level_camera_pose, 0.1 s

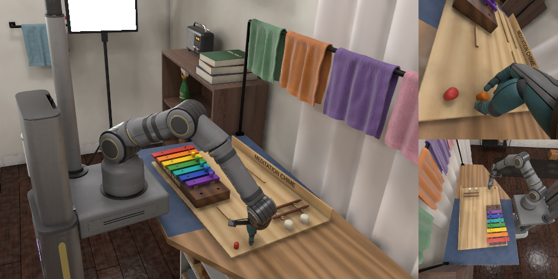R 166 809 960, 0 100 -1, 11 1 99, 14, tips 13 21 104, 13 58 105, 6 37 62. Base. Camera 838, 2 44 90, 100 -4 0
R542702490500600499511501599014t500500500i500500500m500500500 B500500500

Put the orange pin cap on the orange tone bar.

R542702490500600499511501599008t500504500i500496500m500499500
